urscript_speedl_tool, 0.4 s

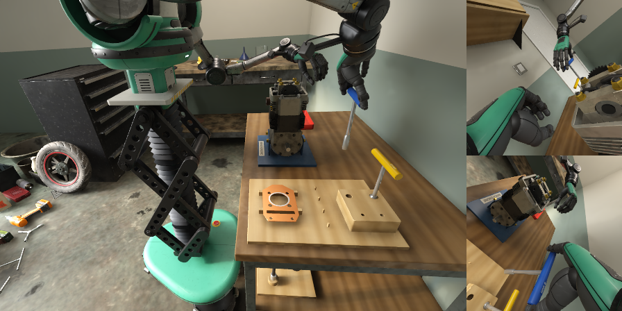R 296 176 546, 40 92 -7, 11 3 99, 96, tips 18 -9 121, 22 117 119, 4 120 124, -15 130 111, -33 115 94. L 302 201 879, 27 81 -52, -35 59 73, 16, tips 15 -31 124, 21 -62 125, 4 -62 125, -12 -63 122, -28 -65 109. Base. Camera 1242, -3 51 86, 100 6 0

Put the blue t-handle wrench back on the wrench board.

speedl(in_tool([0.049, -0.146, 0.149, -0.09, 0.00, -0.18]), a=5) # right
rq_move(1) # right
set_thumb([0.000, 0.000, 0.000]) # right
set_index([0.000, 0.000, 0.000]) # right
set_middle([0.000, 0.000, 0.000]) # right
set_ring([0.000, 0.000, 0.000]) # right
set_little([0.000, 0.000, 0.000]) # right
speedl(in_tool([0.000, 0.000, 0.000, 0.00, 0.00, 0.00]), a=5) # left
rq_move(212) # left
set_thumb([0.000, 0.000, 0.000]) # left
set_index([0.000, 0.000, 0.000]) # left
set_middle([0.000, 0.000, 0.000]) # left
set_ring([0.000, 0.000, 0.000]) # left
set_little([0.000, 0.000, 0.000]) # left
set_base([0.000, 0.000, 0.000])
